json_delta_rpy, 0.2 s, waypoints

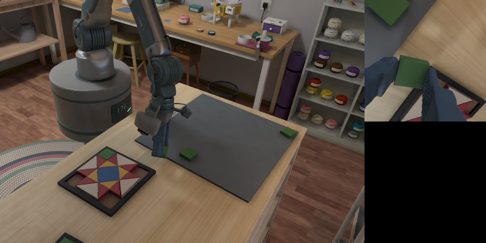R 520 -307 66, 6 -21 -98, 25 -94 22, 40. Base. Camera 874 -935 676, -34 75 -57, 89 45 6

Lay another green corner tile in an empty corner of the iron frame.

{"arm": {"position": {"x": -30.2, "y": -73.4, "z": -10.0}, "rotation": {"roll": -0.9, "pitch": 0.0, "yaw": -18.2}, "grip": 0.42}}
